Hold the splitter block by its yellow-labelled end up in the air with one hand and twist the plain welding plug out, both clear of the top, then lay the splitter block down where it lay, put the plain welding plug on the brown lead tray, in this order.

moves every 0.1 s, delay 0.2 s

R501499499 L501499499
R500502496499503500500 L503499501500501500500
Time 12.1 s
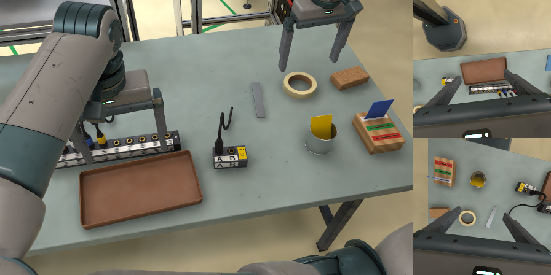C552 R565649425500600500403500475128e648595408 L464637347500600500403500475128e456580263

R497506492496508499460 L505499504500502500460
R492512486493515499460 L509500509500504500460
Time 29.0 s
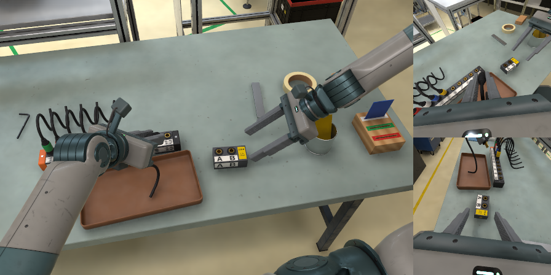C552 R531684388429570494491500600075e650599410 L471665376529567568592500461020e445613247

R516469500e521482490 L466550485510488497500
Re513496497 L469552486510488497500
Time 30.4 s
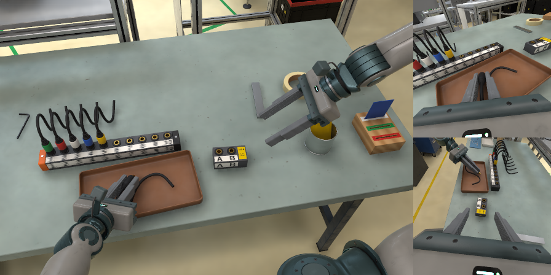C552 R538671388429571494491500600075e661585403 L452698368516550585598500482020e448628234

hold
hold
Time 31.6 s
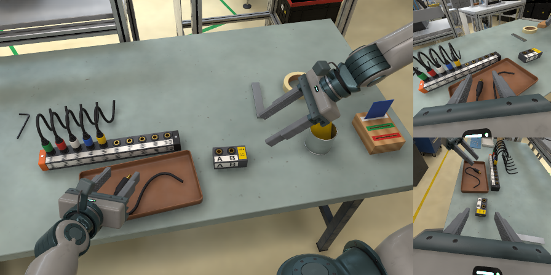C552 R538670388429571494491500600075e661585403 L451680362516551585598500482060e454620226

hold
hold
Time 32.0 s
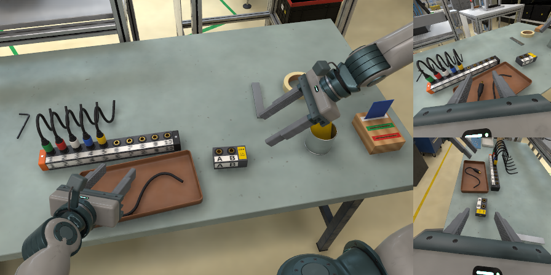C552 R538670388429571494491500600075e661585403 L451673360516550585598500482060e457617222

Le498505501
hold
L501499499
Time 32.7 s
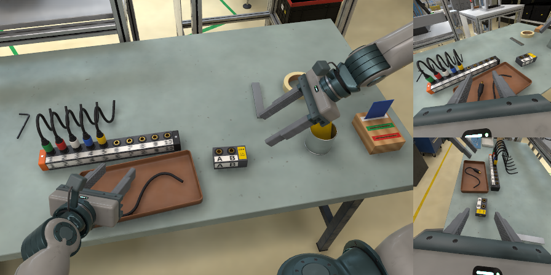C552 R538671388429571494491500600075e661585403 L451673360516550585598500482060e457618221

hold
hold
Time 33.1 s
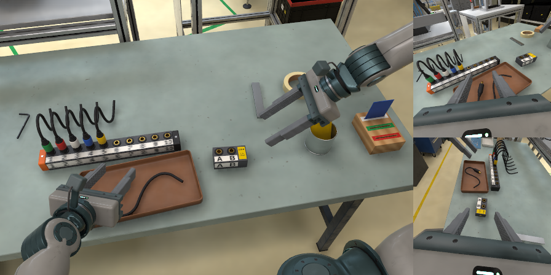C552 R538671388429571494491500600075e661585403 L451673360516550585598500482060e457618221

hold
hold
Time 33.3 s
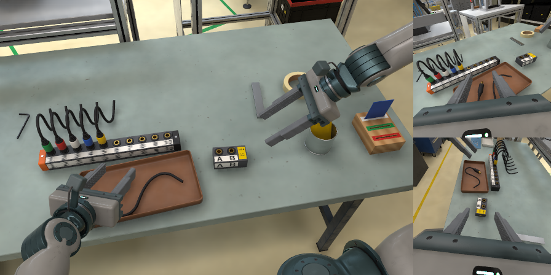C552 R538671388429571494491500600075e661585403 L451673360516550585598500482060e457618221

done
